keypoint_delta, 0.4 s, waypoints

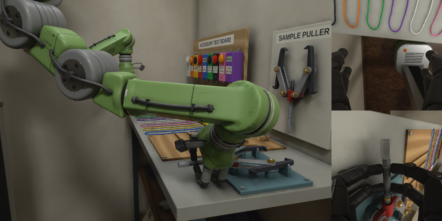R 84 238 574, -17 66 73, -16 -75 64, 7, tips 18 -11 130, 18 12 130, -18 12 130, -18 -11 130. L -187 140 1194, 0 100 0, 31 0 -95, 126, tips 18 74 147, 18 -74 147, -18 -74 147, -18 74 147. Base. Camera 259, 0 18 98, 100 1 0

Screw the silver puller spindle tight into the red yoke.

R498484517508535451504539468t500497500i500503500m500503500r500497500 L500500499 B500500500
